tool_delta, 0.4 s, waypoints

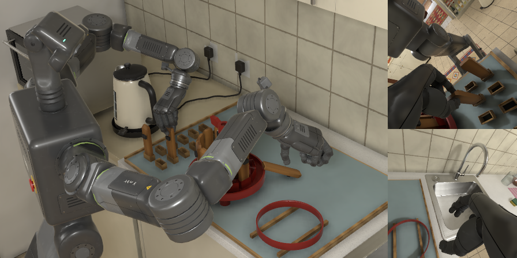R 195 870 1217, 0 97 26, 100 0 -2, 59, tips 15 10 125, 23 84 125, 6 83 126, -10 40 66, -22 39 59. L -145 1058 1674, 11 98 -14, 77 0 64, 0, tips 15 -36 124, 16 -58 125, 7 -43 70, -10 -40 62, -21 -39 56. Base. Camera 1186, -4 53 84, 100 7 0

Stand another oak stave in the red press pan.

R500499500500500501500t500500500i501500500m500500500r500500499l501500500 L483500446500500500500t501487495i502512496m500500496r500499496l500500497 B500500500
